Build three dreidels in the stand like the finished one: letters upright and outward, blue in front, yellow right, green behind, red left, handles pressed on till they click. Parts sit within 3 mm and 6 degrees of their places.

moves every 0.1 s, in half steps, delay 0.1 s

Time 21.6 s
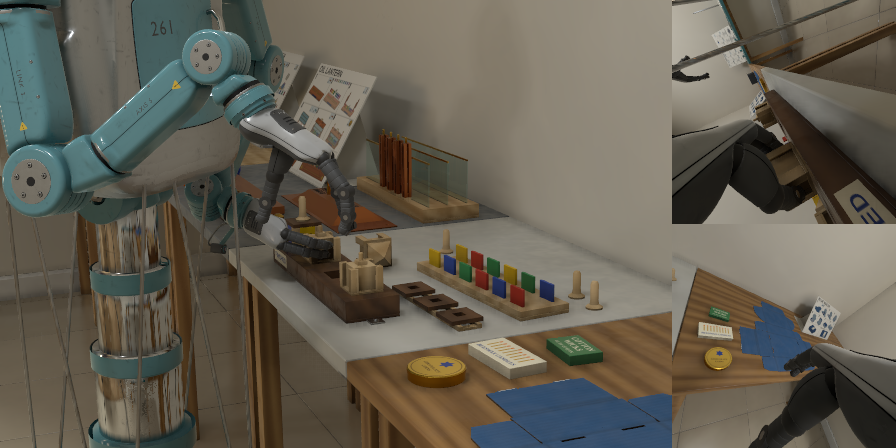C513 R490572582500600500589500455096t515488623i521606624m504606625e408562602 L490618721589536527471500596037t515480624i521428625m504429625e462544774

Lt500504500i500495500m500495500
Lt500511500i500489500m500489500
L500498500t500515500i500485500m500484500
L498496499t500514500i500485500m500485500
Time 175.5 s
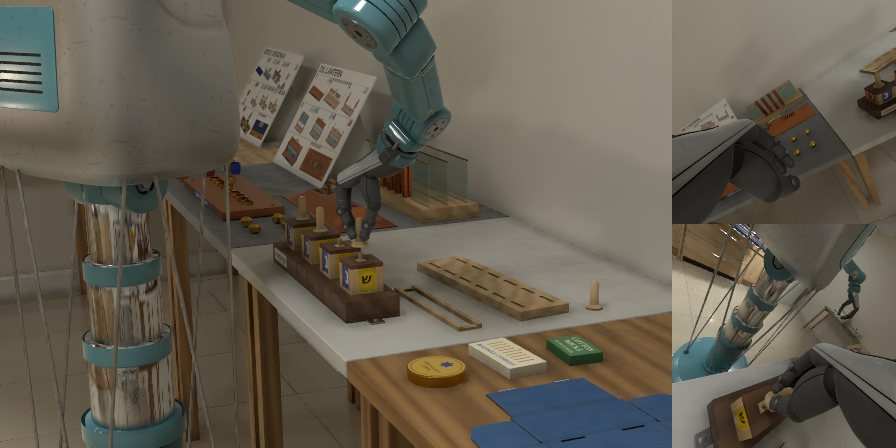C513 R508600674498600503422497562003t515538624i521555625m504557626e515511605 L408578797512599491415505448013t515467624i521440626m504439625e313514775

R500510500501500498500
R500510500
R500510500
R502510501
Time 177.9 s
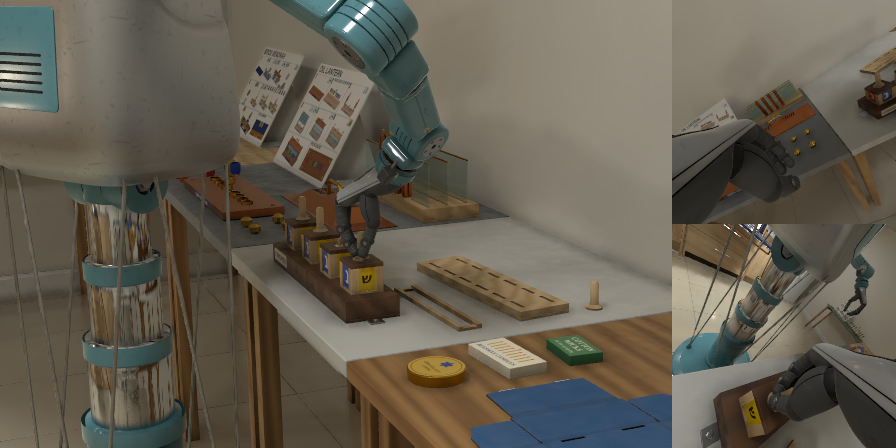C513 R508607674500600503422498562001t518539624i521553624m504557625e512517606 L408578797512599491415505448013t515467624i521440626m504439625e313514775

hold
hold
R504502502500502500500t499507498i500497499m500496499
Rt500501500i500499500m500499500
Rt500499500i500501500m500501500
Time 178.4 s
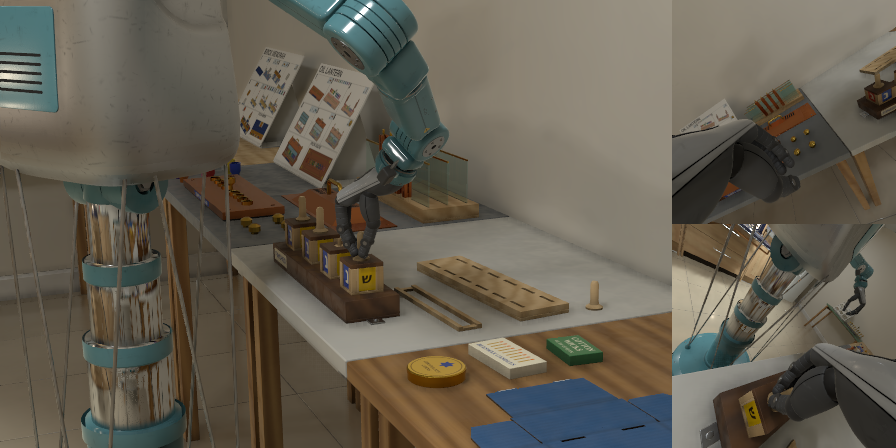C513 R508607674499600503422498563002t518539624i521553624m504557625e512517606 L408578797512599491415505448013t515467624i521440626m504439625e313514775

R502502501t500499500i500502500m500502500
Rt500498500i500502500m500503500
R502498501t499497500i500503500m500503500
R502484501t498490500i500510501m500509500
R502466501500502500500t497486500i500517501m500511500
R503444499500504500500t498489500i500518500
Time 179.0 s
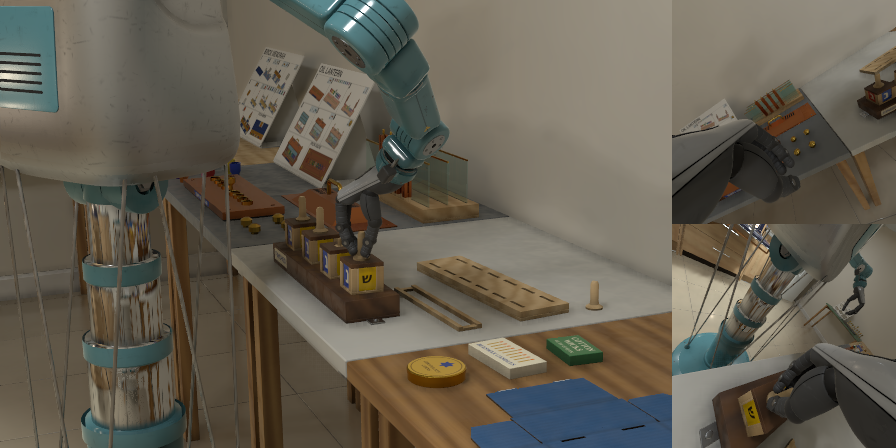C513 R508606674500600503422498563011t518534624i521559624m504562625e513516606 L408578797512599491415505448013t515467624i521440626m504439625e313514775

R506432501500506500500i500508500e520432492
R522450500500520500500t499498500i500500501m501501500e492466480
R546478499499538502500i500496501e471504474
R576506496499560502500i500497500e464518473
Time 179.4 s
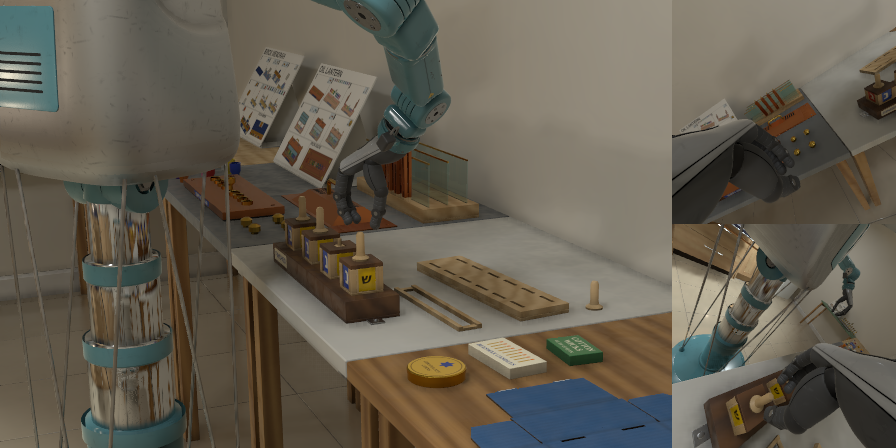C513 R510594674500600503427498568033t516524624i521573625m504571625e515505603 L408578797512599491415505448013t515467624i521440626m504439625e313513775

R598522496500580500500e472520484
R615530496498594499500e482516491
R622530495498598499500e501506503
R598524496500580500500
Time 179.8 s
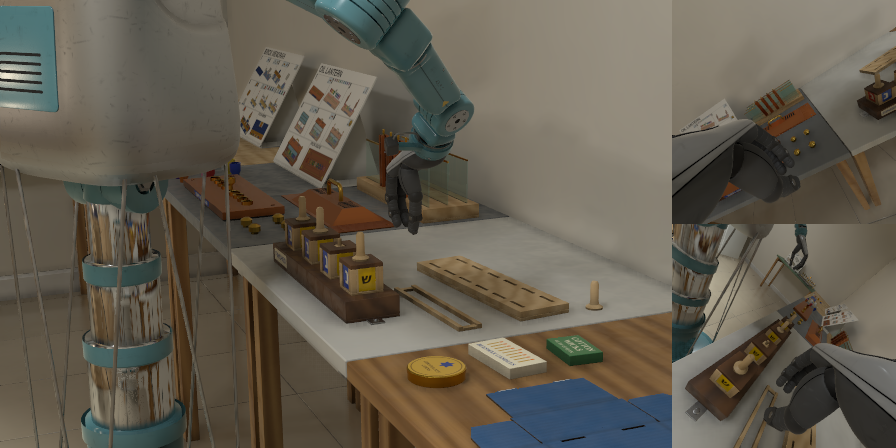C513 R529597674501600502473499596032t515523624i521570625m504571625e510509600 L408578797512599491415505448013t515467624i521440626m504439625e313513775

R569518497501556498500
R551514497499542497500
R548514498498540499500
R547514500500540500500
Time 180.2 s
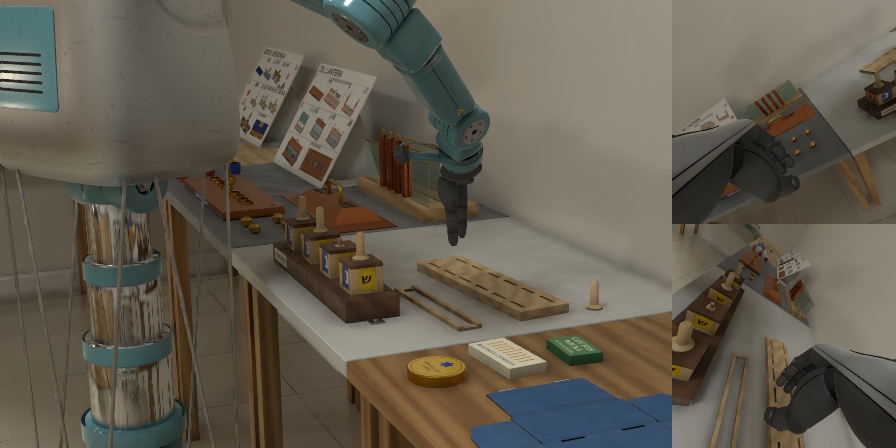C513 R546601673501600501519499598032t515523624i521570625m504571625e513508602 L408578797512599491415505448013t515467624i521440626m504439625e313514775

R554514500500542500500e505518512
R562514498500550500500e456576489
R571518493500558500500
R578520493500564500500
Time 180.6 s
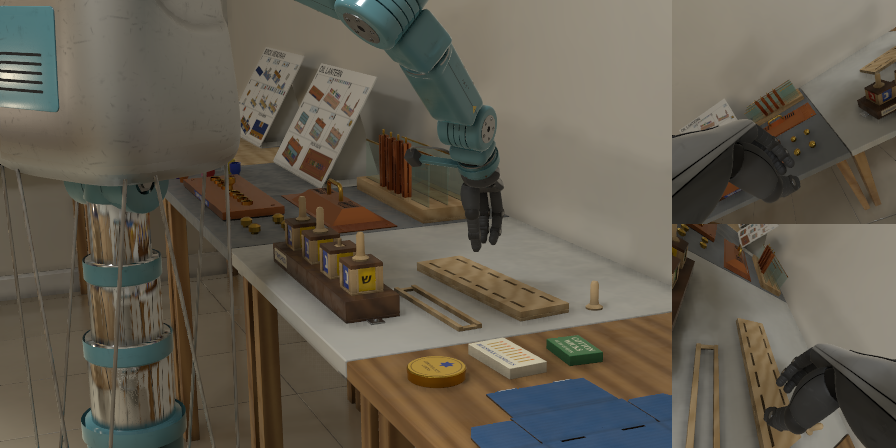C513 R557604673501600500548499588032t515523624i521570625m504571625e514512605 L408579797512599491415505448013t515467624i521440626m504439625e313514775

R598526496498580499500
R617530495498596499500
R622532495500600500500
R615530496500596500500
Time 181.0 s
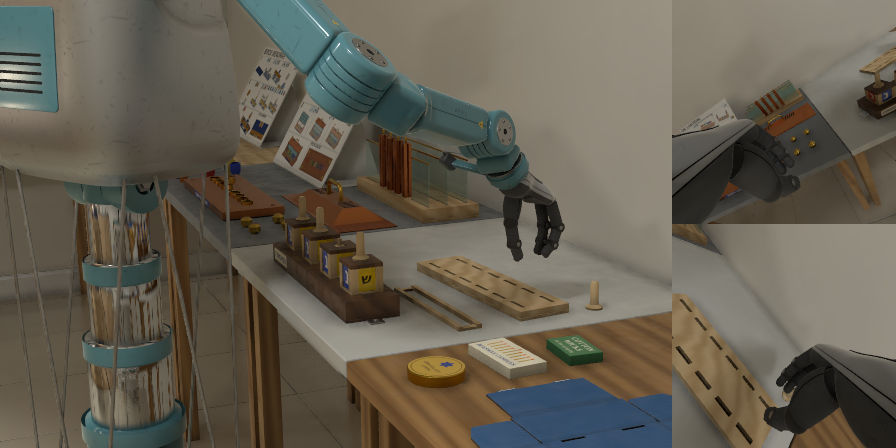C513 R577609672500600500588500548032t515523624i521570625m504571625e505537615 L408578797512599491415505448013t515467624i521440626m504439625e313514775

R593526498498578499500
R568520499498558499500
R539520498499536497500
R519520498499520497500
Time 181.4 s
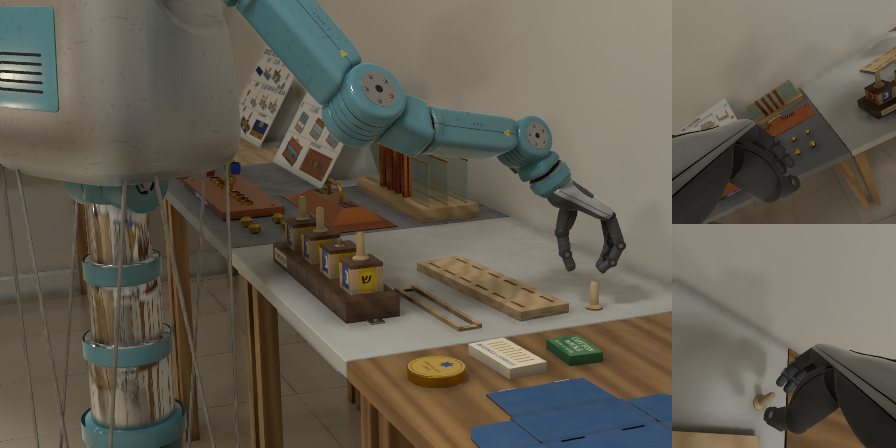C513 R597615671499600500600501494032t515523624i521570625m504571625e510546641 L408578797512599491415505448013t515467624i521440626m504439625e313514775

hold
R502504501
hold
hold
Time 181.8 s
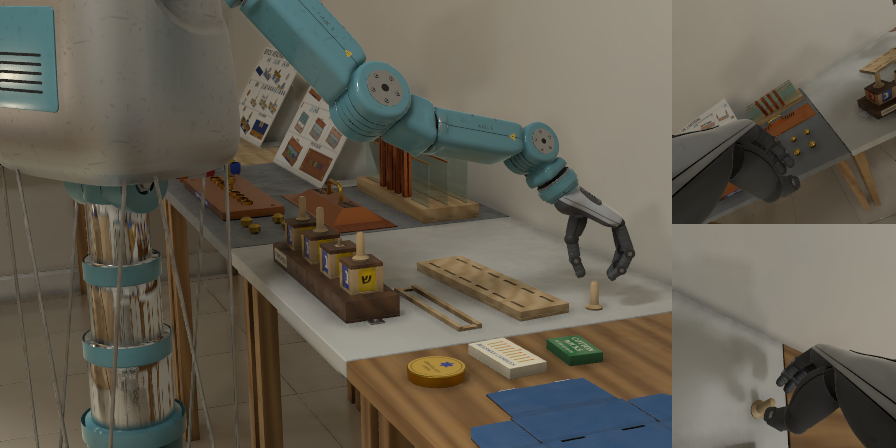C513 R600617671500600500599500485032t515523624i521570625m504571625e512546646 L408578797512599491415505448013t515467624i521440626m504439625e313514775

hold
R498514499t500505500i500496500m500495500
R498528499501500503500
R498536499t500505500i500496500m500495500
R498538499500500500500t500504500i500496500m500495500
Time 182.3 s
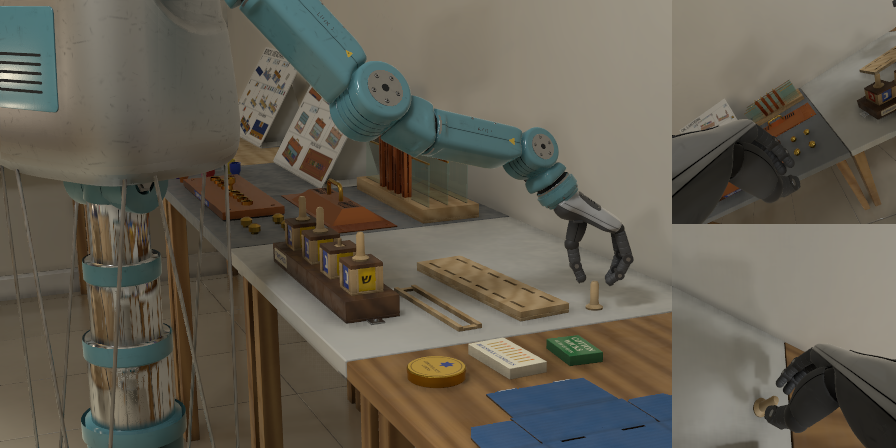C513 R600620671500600500599500485026t515526624i521567625m504567626e513546648 L408578797512599491415505448013t515467624i521440626m504439625e313514775

R498532499t500504500i500496500m500495500
R500522500t500504500i500496500m500495500
Rt500504500i500495500m500494500
Rt500504500i500495500m500495500
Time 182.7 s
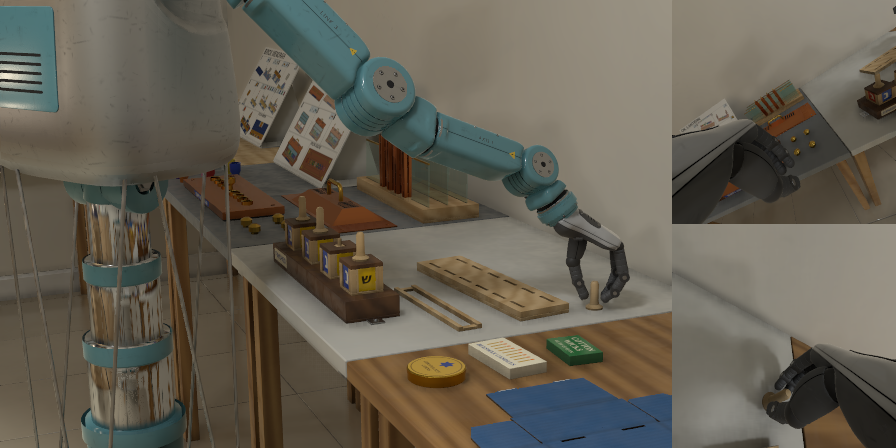C513 R600626671500600500599500485016t516531624i521563625m505561626e514545653 L408578797512599491415505448013t515467624i521440626m504439625e313514775

R500500500t500504500i500495500m500494500
Rt499504500i500495500m500494500
Ri500495500m500494500
Rt500502499i500499499m500499499
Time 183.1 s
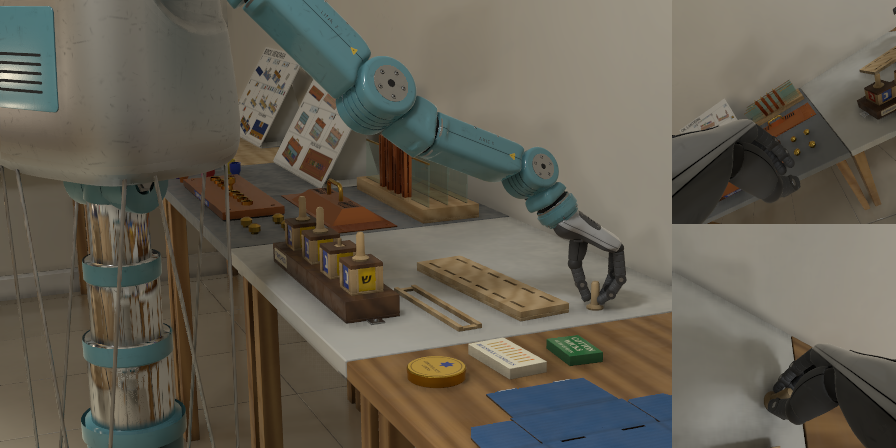C513 R600627671500600500599500485007t516534625i521558626m504556626e515544653 L408578797512599491415505448013t515467624i521440626m504439625e313514775

Rt501508497i500497498m500498498
R498500499t501514495i500494497m500496497
R496490500t501517494i499491497m500494497
R489476503t501515495
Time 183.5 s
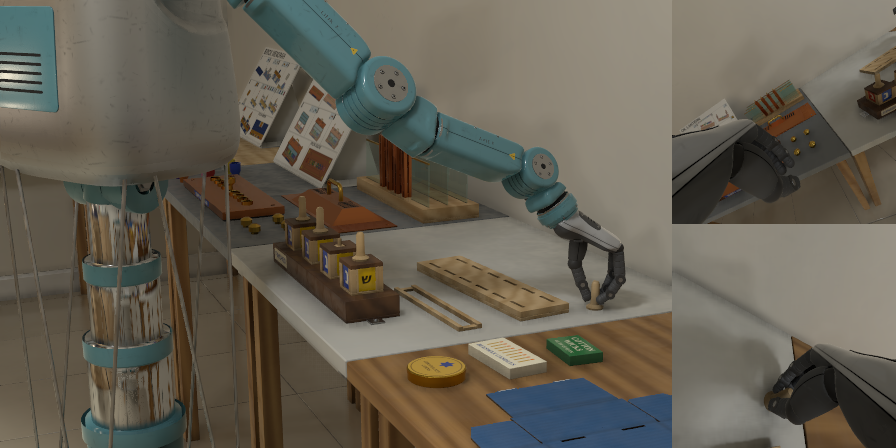C513 R600627671500600500599500485005t516536624i521556625m504555626e514545653 L408578797512599491415505448013t515467624i521440626m504439625e313514775

R473454509
R455438513t500509497i500494498m500495497
R435426518t500510496i500493497
R416420524500500500500t500512496i500492497m501494497
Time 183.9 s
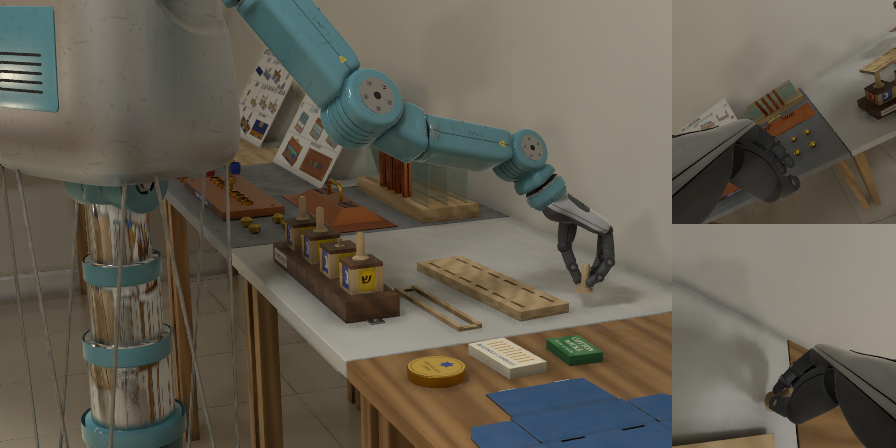C513 R594618672500600500599500485003t516537624i521556625m504555626e508549643 L408578797512599491415505448013t515467624i521440626m504439625e313514775

R400420530t501514495e445514440
R384430533500500500500
R371446537
R364468538500500500500i499492497
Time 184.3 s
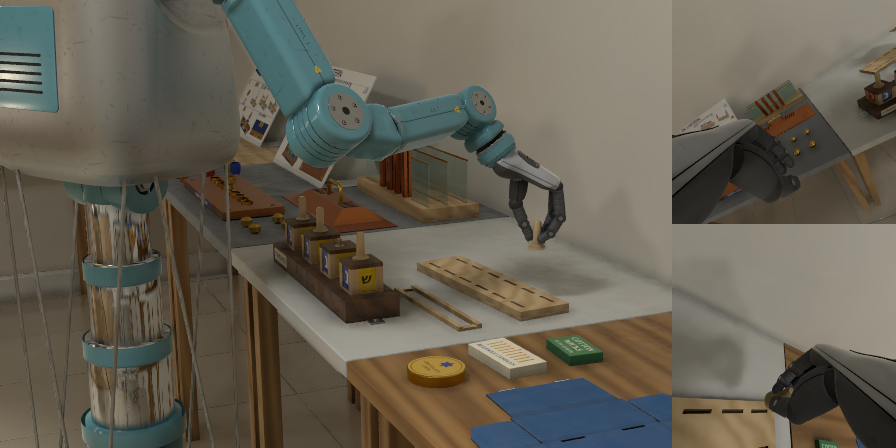C513 R574602678501600500599499485003t516537624i522555625m504555625e496552631 L408578797512599491415505448013t515467624i521440626m504439625e313514775

R363486540e429520490
R363498540e429518498
R363502540497500501500e426518505
R363504540498500499500e423518510
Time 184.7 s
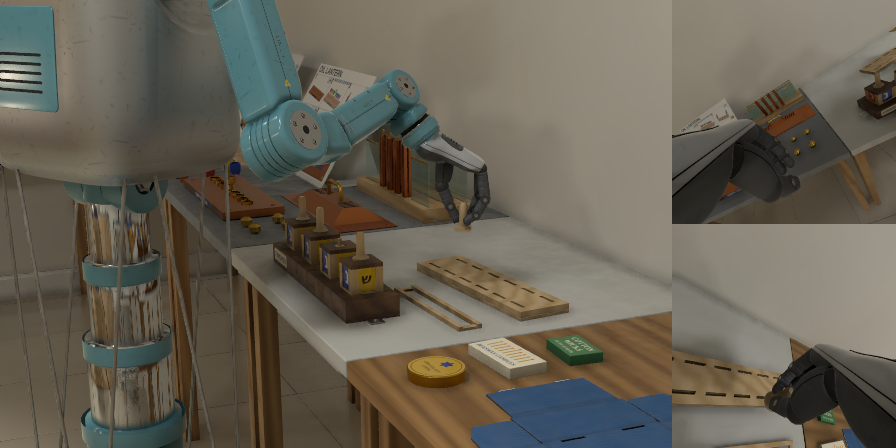C513 R546597686502600500599498485003t516537624i521555625m504555625e480556628 L408578797512599491415505448013t515467624i521440626m504439625e313513775

R365502541e424514513
R368502538e427510515
R378500536e450504510
R400502530500500500500e474502507
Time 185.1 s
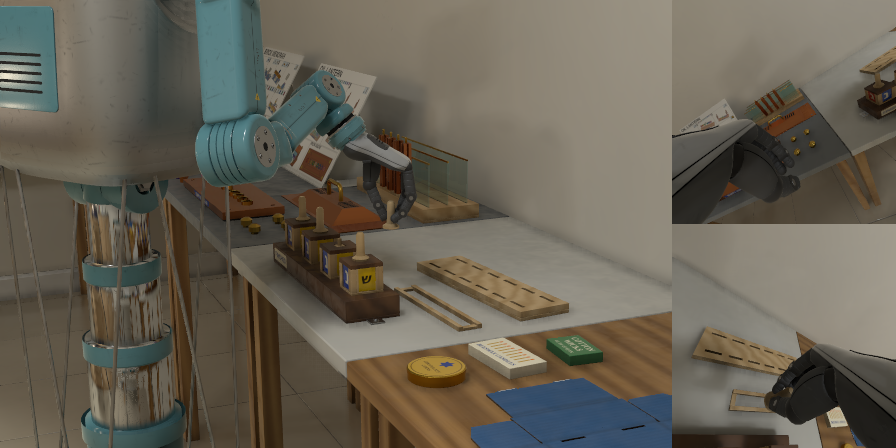C513 R517597694503600500599497485003t516537624i521555625m504555625e464559630 L408578797512599491415505448013t515467624i521440626m504439625e313514775

R424504522e478502507
R455510513
R478514507t500509497i499495498m500495497
R492512503
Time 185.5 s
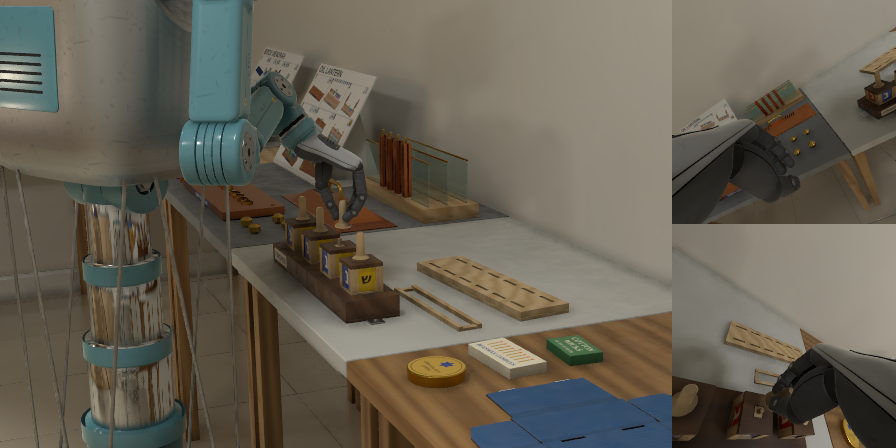C513 R501598699504600500599496485003t516537624i521555625m504555625e459560631 L408578797512599491415505448013t515467624i521440626m504439625e313514775

hold
Rm500495498
hold
hold
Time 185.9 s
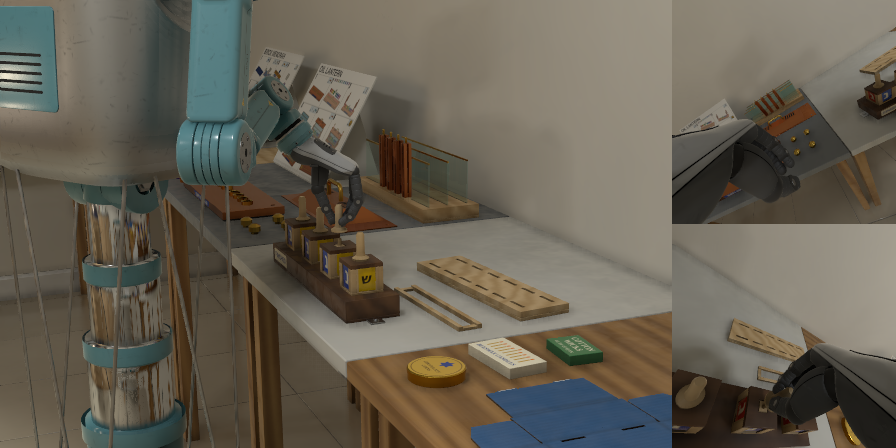C513 R499600699503600499599497485004t516537624i521556625m504555625e458560631 L408578797512599491415505448013t515467624i521440626m504439625e313514775

R500502500499500502500
R502506501498500504500
R502508501
R500510500
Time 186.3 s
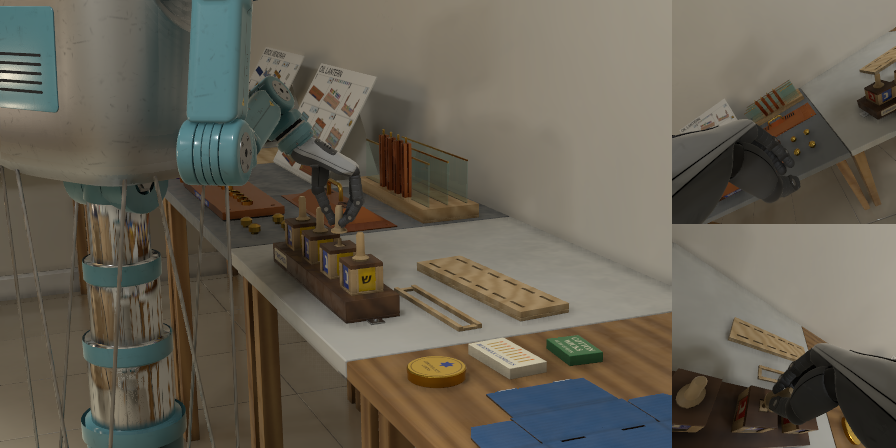C513 R500600699502600499599498485004t516537624i521556625m504555625e458560632 L408578797512599491415505448013t515467624i521440626m504439625e313513775

R501510498
R500510500
R500510500
R500510500
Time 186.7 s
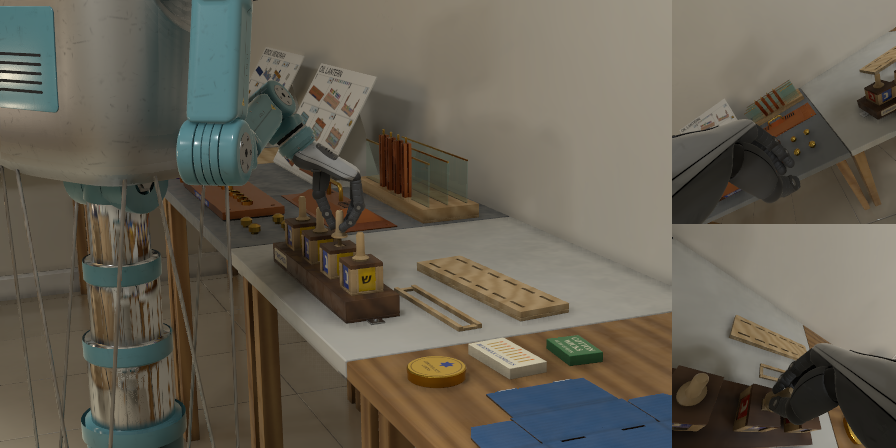C513 R500602699502600499599498485004t516537624i521556625m504555625e458560632 L408578797512599491415505448013t515467624i521440626m504439625e313513775

R500510500e508498497
R500510500e516500495
R500508500e513500496
hold
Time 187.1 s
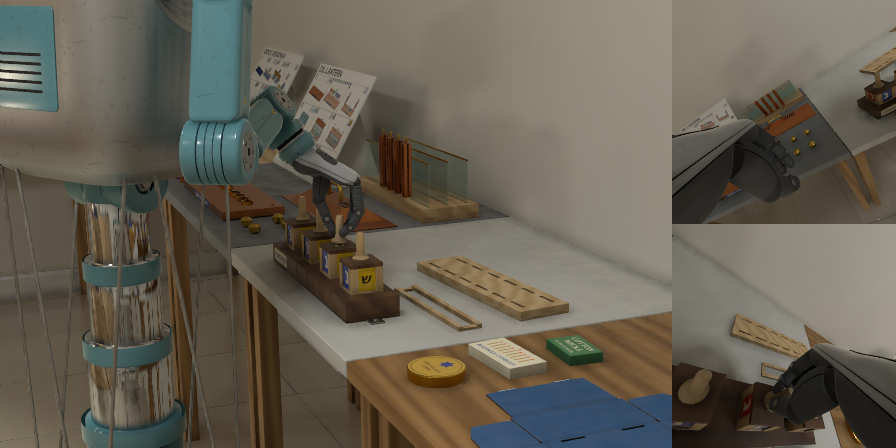C513 R500604699502600499599498485004t516537624i521556625m504555625e460560631 L408578797512599491415505448013t515467624i521440626m504439625e313513775

hold
hold
R500502500
R500506500
R500508500
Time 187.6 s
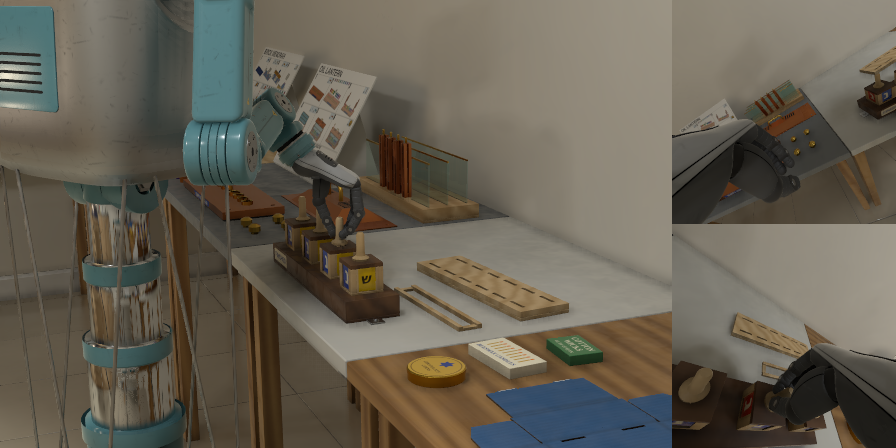C513 R500605699502600499599498485004t516537624i521556625m504555625e460560631 L408578797512599491415505448013t515467624i521440626m504439625e313513775

R500510500
R500512500t500511497i499494498m501494498
R500514500t500512496i499493497m501494497
R500518500t501514495i499492497
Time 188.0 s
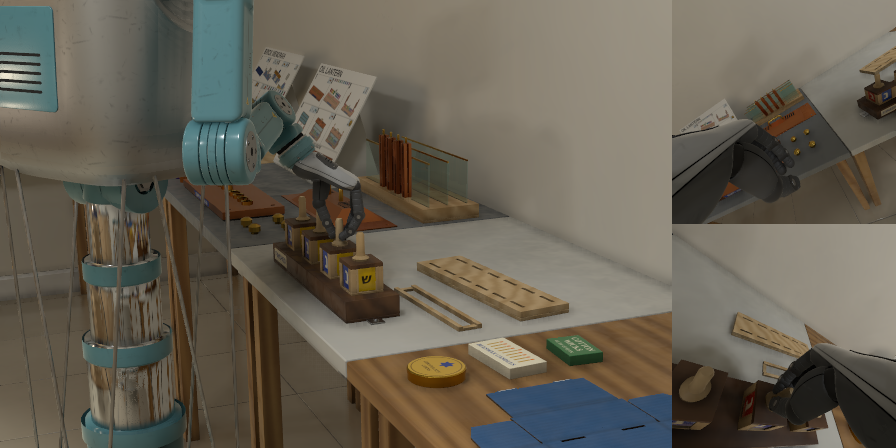C513 R500606699502600499599498485003t516537624i521555625m504554625e460560631 L408578797512599491415506448013t515467624i521440626m504439625e313513775

R498522499
Rm500495498
hold
hold
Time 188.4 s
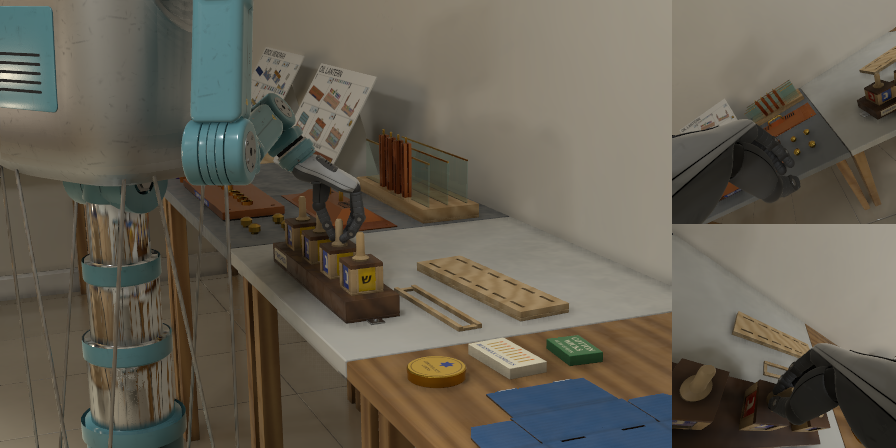C513 R500607699502600499599498485002t517537623i520553624m504555625e460560631 L408579797512599491415506448013t515467624i521440626m504439625e313514775

R499512497t500513496
R501506498t500506498i500497499m501497499
R500500500500502500500t500499500i500501500m501500500
R500498500m500501500
Rt499499500i500502500m500502500
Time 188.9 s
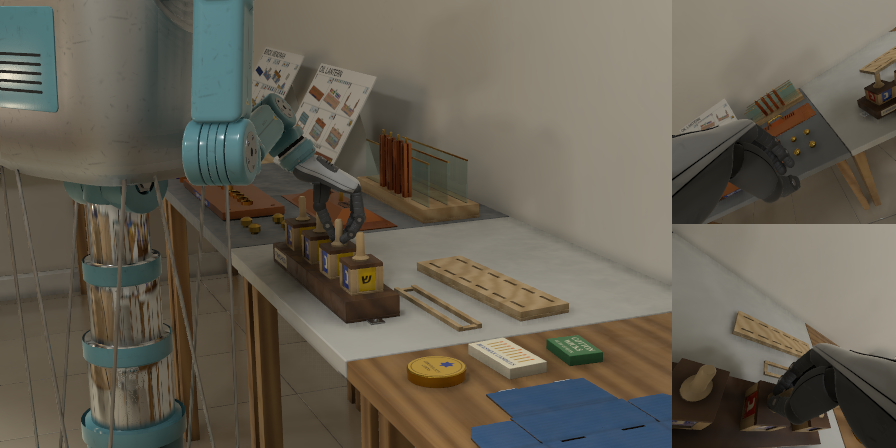C513 R500607699502600499599498484003t518536624i520553624m504556625e460560631 L408579797512599491415505448013t515467624i521440626m504439625e313514775

R500498500t499498500i500502500m499502500
R500496500t499497500i500504500m500503500
R500484500t499489500i500512501m500511499
R500468500t498489500i500513501m501512500
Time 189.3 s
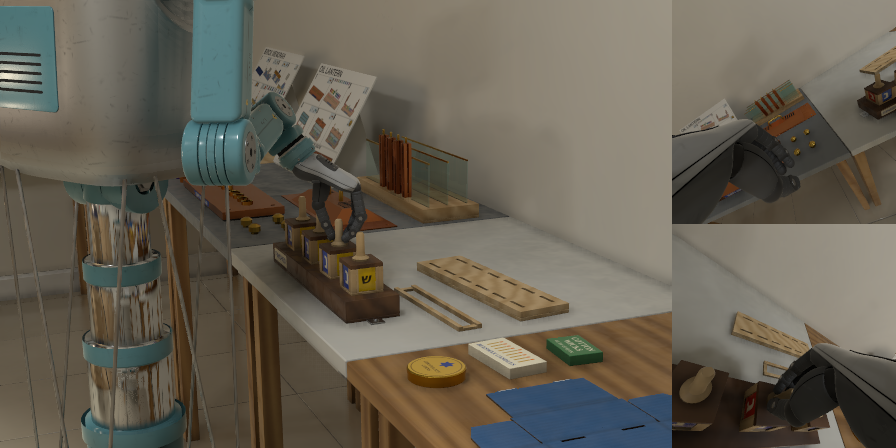C513 R500606699502600499599498484010t517533624i520557624m503559625e460560632 L408578797512599491415505448013t515467624i521440626m504439625e313513775

R502444501t499492500i501511501
R504428505499500497500e511506514
R511430517499500493500t499499500e519510530
R520444531497500487500
